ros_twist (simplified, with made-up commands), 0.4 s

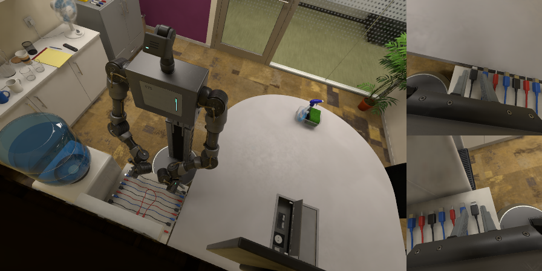R 357 -178 793, -1 -62 -79, -100 1 0, 29. L 359 208 794, 1 62 -79, 100 -1 0, 29. Base. Camera 702 331 2128, -52 -8 -85, -33 94 11

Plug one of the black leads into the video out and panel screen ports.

right_twist: {linear: {x: -0.005, y: -0.014, z: -0.047}, angular: {x: 0.00, y: 0.00, z: 0.00}}
right_gripper: {position: 0.029}
left_twist: {linear: {x: -0.004, y: 0.013, z: -0.048}, angular: {x: 0.00, y: 0.00, z: 0.00}}
left_gripper: {position: 0.029}
cmd_vel: {linear: {x: 0.000, y: 0.000}, angular: {z: 0.000}}
